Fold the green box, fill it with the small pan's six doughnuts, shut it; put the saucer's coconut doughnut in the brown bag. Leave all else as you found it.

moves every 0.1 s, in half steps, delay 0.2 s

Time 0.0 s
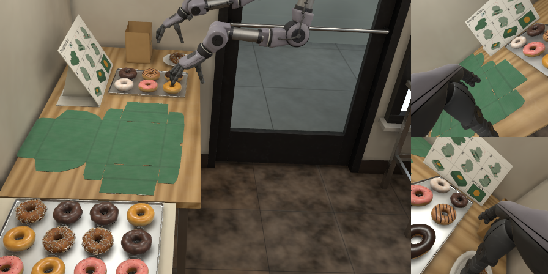C535 R467732791500600500400500498096t515488623i526605624m505606625r484606622l460602603e569662791 L493720665500600500600500502096t515512623i526395624m505394625r484394622l460398603e596671680

hold
Lm500502500
Lm500519499r501511501l500502501
Lm500544485r504542494l505524507
Lm500555462r505563467l511553495
Li500501500m500542456r504551447l512561467
Lm500518468r501523457l507539453
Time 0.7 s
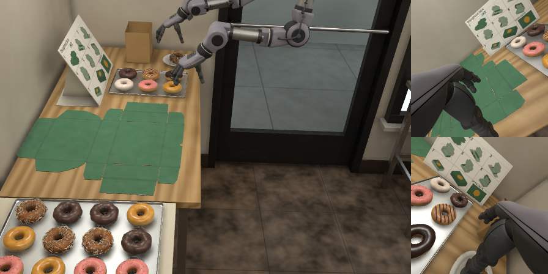C535 R467732791500600500400500498096t515488623i526605624m505606625r484606622l460602603e569662791 L493720665500600500600500502080t515512623i526395624m505438610r488437614l466424610e596671680

Lr500504479l502511465
Li500499500m500501494r500501493l499498485
Lm500500496r500500495l500499494
Rm500498500
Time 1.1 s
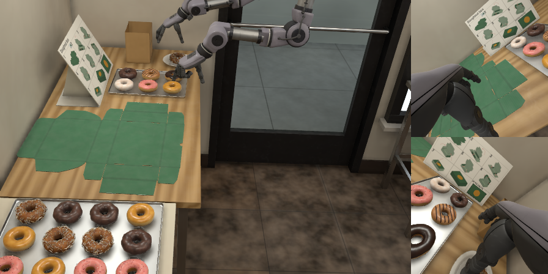C535 R467732791500600500400500498096t515488623i526605624m505606625r484606622l460602603e569662791 L493720665500600500600500502071t515512623i526395624m505456578r489461570l473462563e596671680

Rm500481499r501490501l500498501
Rm500456485r504458494l505476507 Lr500500499
Rm500444462r505437467l511447495
Ri500499500m500458456r504448447l512439467
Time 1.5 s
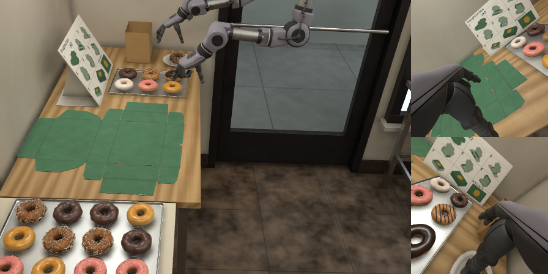C535 R467732791500600500400500498092t515488623i526605624m505585623r485591623l462596606e569662791 L493720665500600500600500502072t515512623i526395625m505456575r489460567l473463560e596671680

Rm500482468r501477457l507461453
Rr500496478l502489465
Ri500501500m500499494r500499493l499502485
Rt500502501i500498501m500500496r500500495l500501494 Li500501500
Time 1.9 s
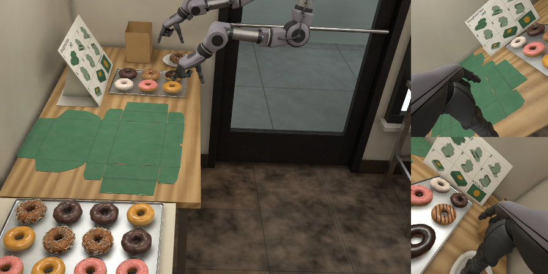C535 R467732791500600500400500498071t515488623i526604625m505544579r489540571l473537566e569662791 L493720665500600500600500502072t515512623i526395625m505456575r489460566l473463560e596671680

R500488500 Lt500499500
R500482500r500501498 Lt500490503i499510503m500500498r500500499l500500499
Lt500498501i500501501m500501500r500499500l500500499
R500498500 Lr500500501l500499500
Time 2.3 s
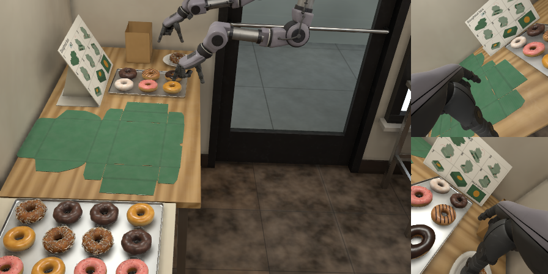C535 R467730791500600500400500498069t515490624i526603625m505544575r489540567l473538560e570663791 L493720665500600500600500502068t515510624i526397625m505456574r489460566l473463560e596671680

Lm500500501r500500501l500500501
hold
Rt500502501 Lt500499500
R503496502500492500500t500503501i500497500 L495496508500512500500t500498501i500501500
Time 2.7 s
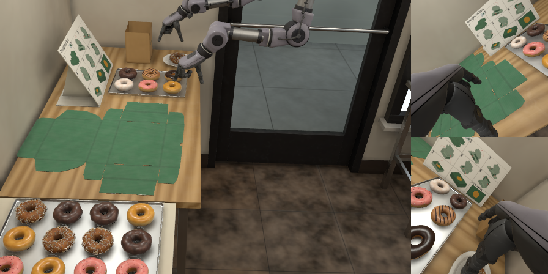C535 R467729791500600500400500498068t515490624i526602626m505544575r489540566l473537560e570663791 L493720665500600500600500502066t515510624i525399626m505456575r489460567l473462560e596671680

R510492504499478502500t500508502i500494502m500500499r500500499l500500499 L487492525502530501500t500492502i500504501m500500499r500500499l500500499
R513490506499468502500t500501500i500500499r500500499l500500499 L480488535502542504500t500497500i500498499
R513490506499468502500t500503500i500499500r500499500l500501500 L480488535502546504500t500497500i500498499
R510488506497466501500t500501499i500498499r500500501l500500501 L480488535503548502500t500499499
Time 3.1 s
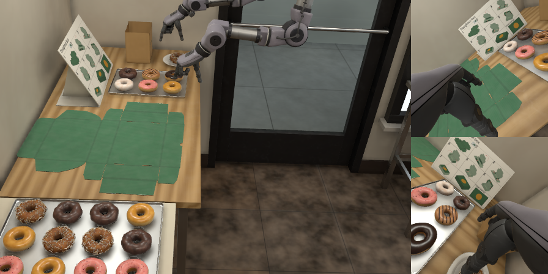C535 R469728791499600499401499485061t515496625i525598626m505544574r489540566l473537559e571664793 L490719670499600501599501483059t515505625i525404627m505456574r489460566l473462559e594670679

R511488505497466501500t500503500i500495500 L480488535503546502500i500498499m500500501
R513486506496468502500t500504500 L480488535503544502500i500501498
R517486506497468501500i500497500 L480488535503544502500t500499499i500503498
R518484509497468501500t500511501i499489501m500500499r500500498l500500498 L480488535503546502500t500495500i500497499
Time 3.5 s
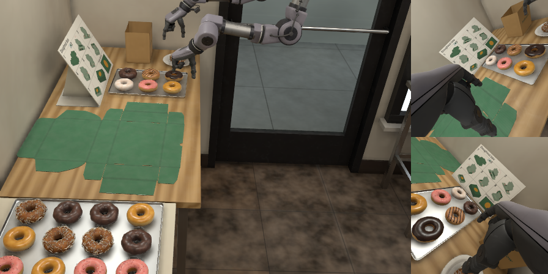C535 R471725792498600498408497460057t515498625i525595626m505544574r489540567l473538560e573666798 L486716678498600503586504450057t515503625i525405628m505456574r489460566l473462559e586668678

R518480509496468502500t500499500i500499500m500499500r500500499l500500499 L480488535502546504500t500494500i501490499
R520480510497466501500t500501500i500498500m500500501 L480488535502546504500t500495499
R520482510497466501500t500500498i500499496m500500501r500500501l500500501 L479488537503546502500t500495497
R518480509497468501500t500506493i500497497 L477488535503544502500t500494494
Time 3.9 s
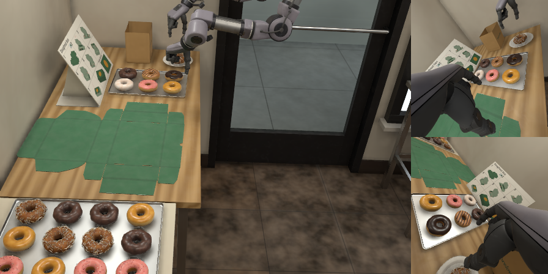C535 R476721794497600496421495438051t515502625i524590626m505543574r489540565l473538559e574667804 L482714685497600506564507423055t515497624i526398626m505456575r489460566l473462559e575664679

R521480508497468501500t500506494i500496495 L479488537503546502500t500495493
R520482510497468501500t500504494i500496493 L480488535503546502500t500496493
R520482510497466501500t500504493i500496493 L477486535503546502500t500495496i500502501
R515486510497474501500t500505496i500496497 L483490527502534501500t500491501i499513503m500500498r500500499l500500499
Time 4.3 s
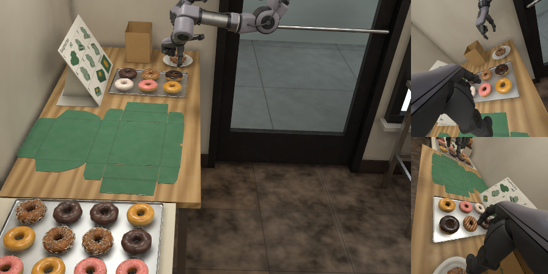C535 R480717795497600494439493421041t516509619i524584620m505544574r489540566l473538560e574667810 L477711693497600509534510406048t516491617i526397625m505456575r489460566l473462559e561657683

Rt500510498i499491499m500500498r500500498l500500498 L492496512500514500500t500499498i500501500m500500499r500500501l500500501
Rt500500498i500499498m500499500r500500499l500500499 Li500501499r500500501l500500501
Rt500504499i500496498m500500499 L501500498t500504496i500500498m500500501r500500501l500500501
Rt500509499i499492498m500500497r500500498l500501498 Li500506499
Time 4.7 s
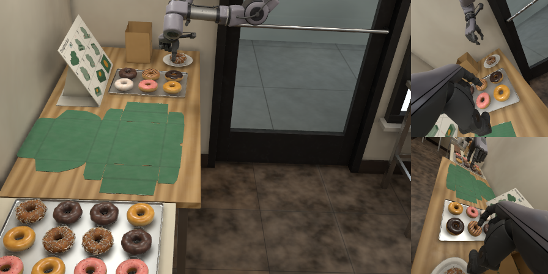C535 R482715797497600492448492415029t516516614i523577616m505544573r489540565l473538558e573667813 L475710697498599510519511402042t516487614i525402626m505456574r489460566l473463560e554652685

Rt499497499i500503499m500500501r500500501l500500501 Li499509497
Rt500495499 Li499510493
Rt500492499
Li500505493
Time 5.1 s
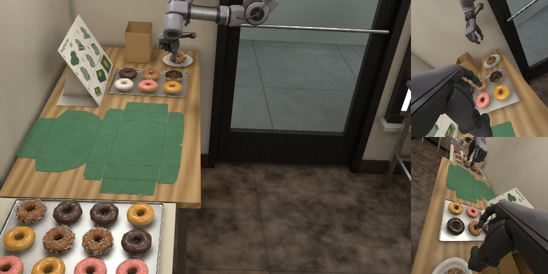C535 R482715797497600492448492415031t515515613i524578614m505543574r489540565l473538559e573667813 L475710697498599510519510402038t516488613i524413623m505456574r489460566l473462560e554653685

Lt500496500i500504499
Lt501487498i499514499m500500497r500500497l500500498 B502504500
Lt500501500i500501497m500501500r500500499l500500499 B505510500
Lm500500501r500500501l500500501 B508517500
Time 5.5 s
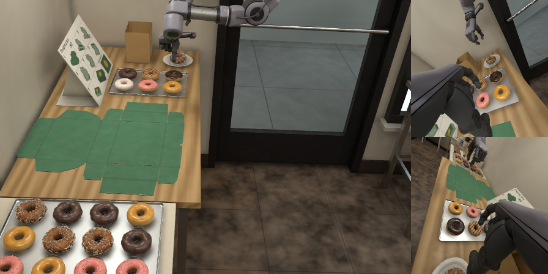C535 R482715796497600492448492415035t515512613i524581614m505543575r489540566l473538559e572666812 L475710697498599510519511402030t516484612i524421618m505456574r489460566l473462559e554653685

Lr500500502l500500501 B511524499
Lr500500501 B515531499
B518537499
B520542499
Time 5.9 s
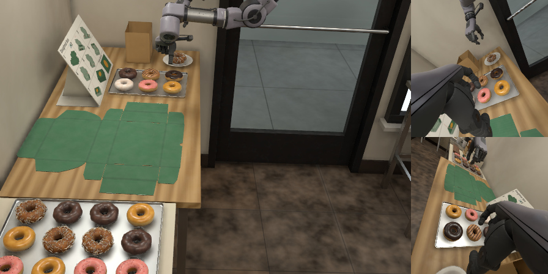C535 R477715786497600492448492415035t515512613i524581614m505543575r489540566l473538559e568667802 L470710687498599510519510402035t516488613i524419614m505456575r489460566l473462560e550653675

B522546499
B525552499
B527556499
B528559499
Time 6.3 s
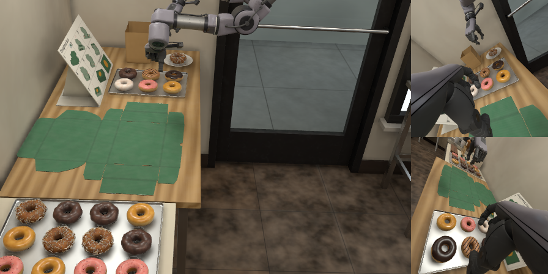C535 R468715767497600492447492415035t515512613i524581614m505543575r489540566l473538559e559667782 L461710667498599510519510402035t515488613i524419614m505456575r489460566l473462560e540653655

B529560499
B530562498
B530563498
B530564499
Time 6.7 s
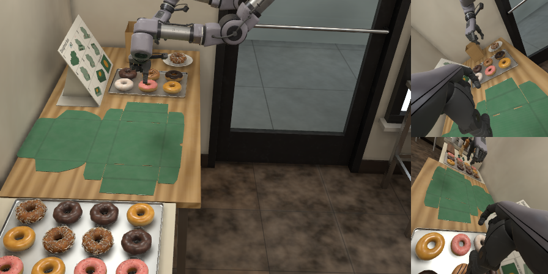C535 R456715740497600492447492416035t515512613i524581614m505543575r489540566l473538559e547667756 L448710641498599510518510402035t515488613i524419614m505456575r489460566l473462560e527653628

B530564499
B530562498
B530562498
B528558499
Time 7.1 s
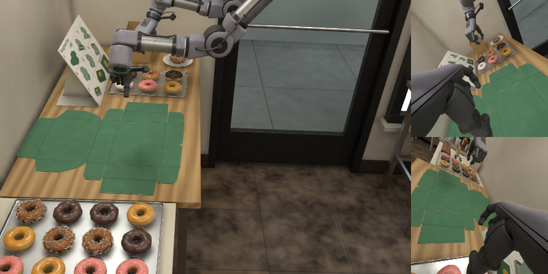C535 R443715713497600492447492416035t515512613i524581614m505543575r489540566l473538559e534667728 L435710613498599510518510402035t515488613i524419614m505456575r489460566l473462560e514653601

B526555499
B525552499
B522546499
B520541499
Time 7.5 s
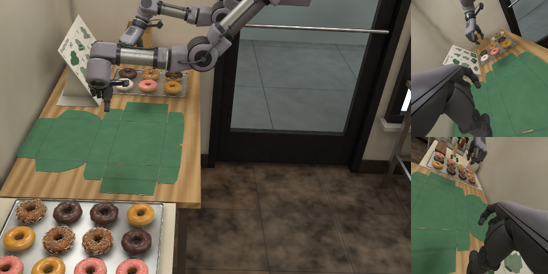C535 R431715688497600492446492416035t515512613i524581614m505543575r489540566l473538559e522667703 L423710589498599510517510402035t515488613i524419614m505456575r489460566l473462560e502653576

B517535499
B514530499
B511524500
B508517500
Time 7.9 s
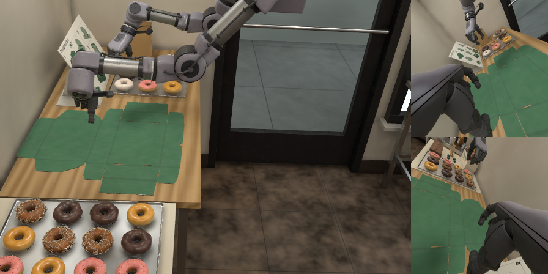C535 R423715673497600492446492416035t515512613i524581614m505543575r489540566l473538559e515667687 L415710573498599510517510402035t515488613i524419614m505456575r489460566l473462560e494653560

B505510500
hold
hold
hold
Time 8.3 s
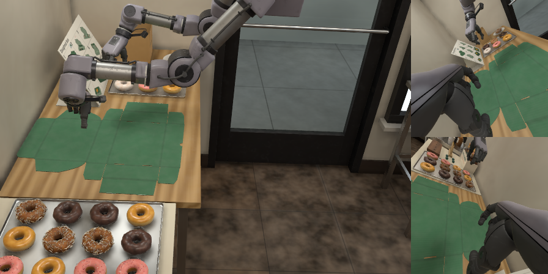C535 R421715668497600492446492416035t515512613i524581614m505543575r489540566l473538559e512666682 L412710568498599510517510402035t515488613i524419614m505456575r489460566l473462560e491653555

hold
R498498503500496500500
R483490527499478502500 L497500505
R467480552499460502500 L494500510500502500500
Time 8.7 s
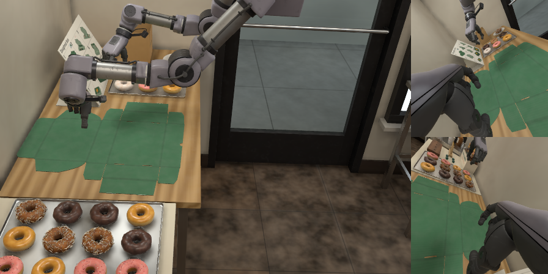C535 R421715669497600492447492415035t515512613i524581614m505543575r489540566l473538559e512666683 L413710569498599510517510402035t515488613i524419614m505456575r489460566l473462560e492653556

R456472569498452503500 L490498512
R459474564498454503500 L492498509
R477484540499470502500 L497500505
hold
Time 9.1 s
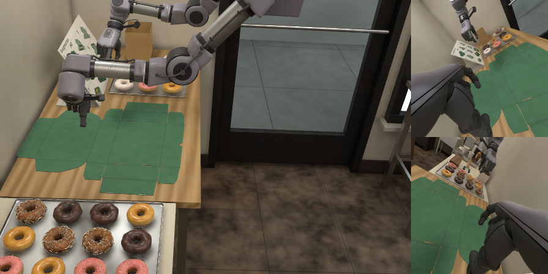C535 R413711681498599490477490403035t515512613i524581614m505543575r489540566l473538559e494654693 L411710571498599510516510402035t515488613i524419614m505456575r489460566l473462560e490651557

hold
R501500498
hold
R500506500 L500506500
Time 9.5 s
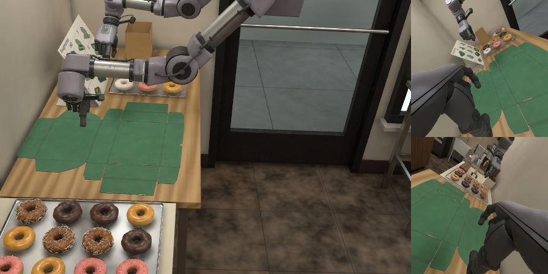C535 R412710682498599490481490402035t515512613i524581614m505543575r489540566l473538559e491652694 L411710571498599510516510402035t515488613i524419614m505456575r489460566l473462560e490651557

R500516500e500516500 L500516500e498514499
R500528500e502532501 L500528500e500530500
R502538501e502540501 L500538500e500540500
R500544500e499540502 L500544500e497540501
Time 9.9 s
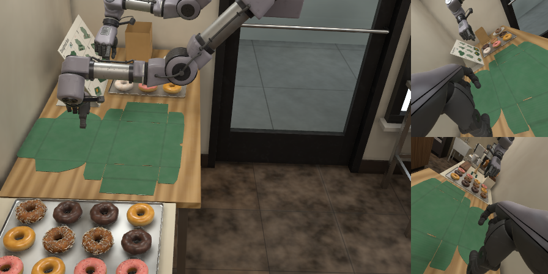C535 R412713682498599490481490402035t515512613i524581614m505543575r489540566l473538559e491655694 L411713571498599510516510402035t515488613i524419614m505456575r489460566l473462560e489654557

R498554499e496540500 L500554500e497540501
R500548500e498540499 L500548500e497538501
R500540500e500540500 L500540500e500538500
R500536500e502540501 L497536501e500540500
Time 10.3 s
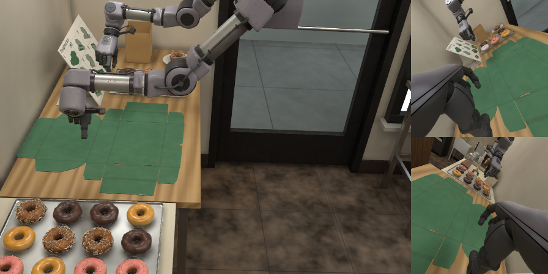C535 R412724682498599490481490402035t515512613i524581614m505543575r489540566l473538559e491664694 L411724571499599510516510402035t515488613i524419614m505456575r489460566l473462560e489663557

R500538500e500540500 L500538500e500540500
R500538500e500540500 L500538500e500540500
R500540500e500540500 L500540500e500540500
R500542500e500540500 L500542500e500540500
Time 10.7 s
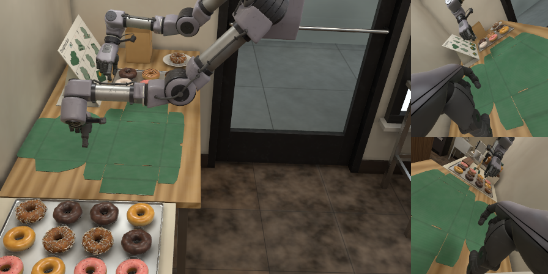C535 R412732682498599490481490402035t515512613i524581614m505543575r489540566l473538559e491672694 L411732571498599510516510402035t515488613i524419614m505456575r489460566l473462560e489672557

R500540500e500540500 L500540500e500540500
R500538500e500540500 L500538500e500540500
R500540500e500540500 L500540500e500540500
R500542500e500540500 L500540500e500540500
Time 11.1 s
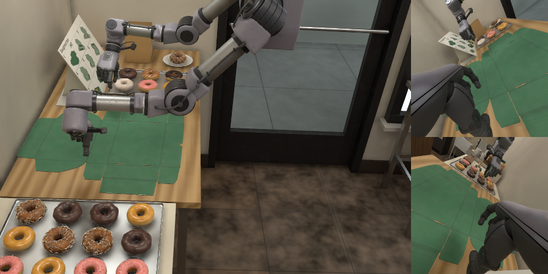C535 R412741682498599490481490402035t515512613i524581614m505543575r489540566l473538559e491681694 L411741571498599510516510402035t515488613i524419614m505456575r489460566l473462560e489680557

R500538500e500540500 L500538500e500540500
R500536500e500540500 L500538500e500540500
R500540500e500540500 L500540500e500540500
R500540500e500540500 L500540500e500540500
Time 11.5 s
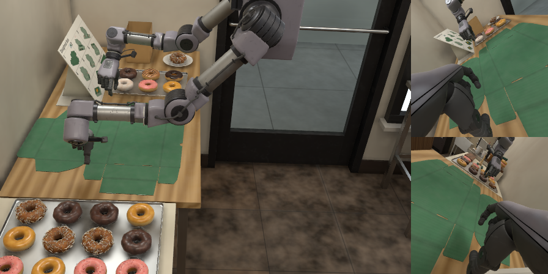C535 R412750682498599490481490402035t515512613i524581614m505543575r489540566l473538559e491690694 L411750571498599510516510402035t515488613i524419614m505456575r489460566l473462560e489689557

R500538500e502542501 L500536500e500542500
R500530500e503542502 L500530500e503544499
R500520500e503534502 L500520500e503534499
L500510500
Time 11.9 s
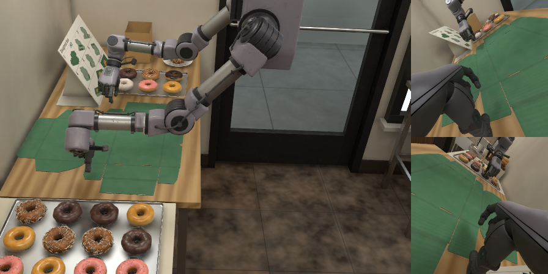C535 R412758682498599490481490402035t515512613i524581614m505543575r489540566l473538559e491699694 L411758571498599510516510402035t515488613i524419614m505456575r489460566l473462560e489698557

hold
hold
hold
hold
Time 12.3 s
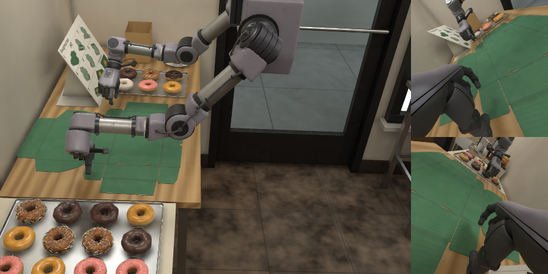C535 R412759682498599490481490402035t515512613i524581614m505543575r489540566l473538559e491701694 L411759571498599510516510402035t515488613i524419614m505456575r489460566l473462560e489700557

R502526497 L502526504500502500500
R504550493 L503548507
R506550494498500499500 L503550507
R503540495 L502540504
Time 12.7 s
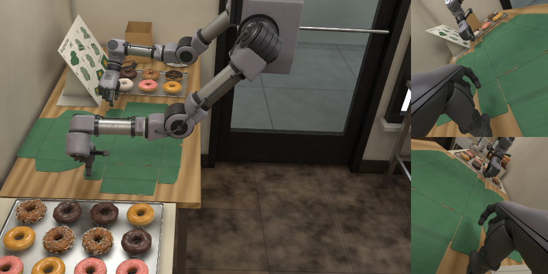C535 R413764682498599490481490402035t515512613i524581614m505543575r489540566l473538559e491700693 L411764572499599510515511402035t515488613i524419614m505456575r489460566l473462560e488699558

R499528497 L501530503
R501520498 L502520501
L502510501
R503508499t499500501
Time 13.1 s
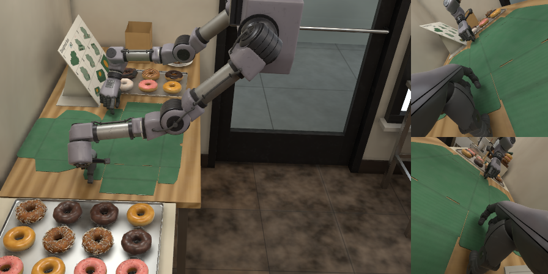C535 R413771681498599489481489402035t516512612i524581614m505543575r489540566l473538559e488698692 L411771572499599510515510402035t516488612i524419614m505456575r489460566l473462560e485696559

Lt499500501
hold
R503506495t498499502 L502506504
R504504486 L503504514t498500502
R503504476t497499502 L504502524502500501500
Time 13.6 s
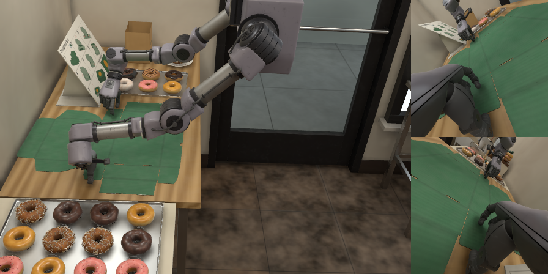C535 R413771681498599490481490402035t517512612i524581614m505543575r489540566l473538559e488698692 L411771572498600510516510402035t516488612i524419614m505456575r489460566l473462560e485696559

R503504476t498500502 L505504522
R504506479 L504506519
R504506483t499503501 L504506517
R506506487t499505500 L506504513t500494500
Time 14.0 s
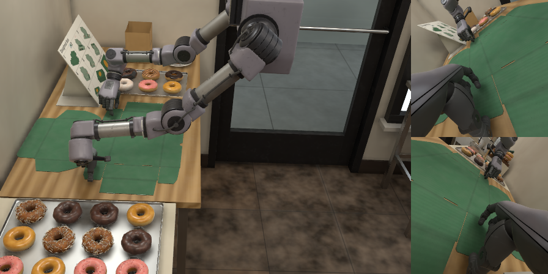C535 R413770678498600491481491402040t515507614i524581614m505543575r489540566l473538559e489699690 L411770575498600509516509402039t515492614i524419614m505456575r489460566l473462560e487698561

R505502489t499507499 L505500510t500493499
R505496489t500508498 L505494510t501492498
R503482488t501509498 L502480511t502491498
R500466486t502510497 L500468514t502490497
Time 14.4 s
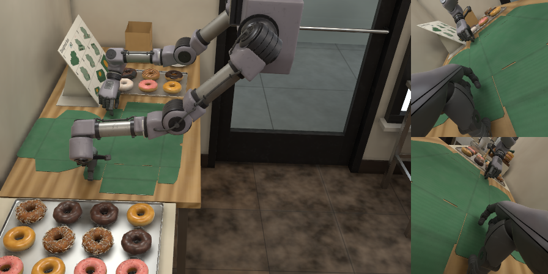C535 R413769678499600491481491402040t513507615i524581614m505543575r489540566l473538559e490700690 L411769576498600509515509402040t513493615i524419614m505456575r489460566l473462560e488699561

R500456478t503510496 L500458522t503489496
R501452472t503511496 L502452527t503489495
R502454463t503511495 L502452537t503488495
R502458456t503511495 L504458545t502489495
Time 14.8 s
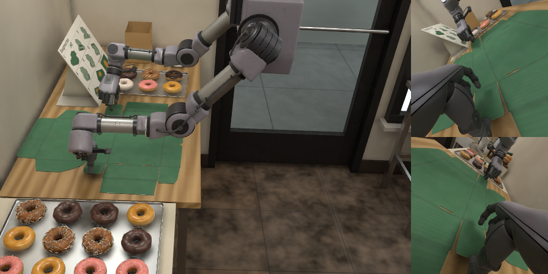C535 R413760676498600491481491402039t513509615i524581614m505543575r489540566l473538559e493703690 L411760577498600509515509402038t515491614i524419614m505456575r489460566l473462560e491702562

R502466449t503511495 L504466553
R502472452498502499500t501502499 L506472546
R496472450498508499500t499495502 L499472549502492497500t500502501
R493482448498516496500t499493503 L496484552503484495500t499506503
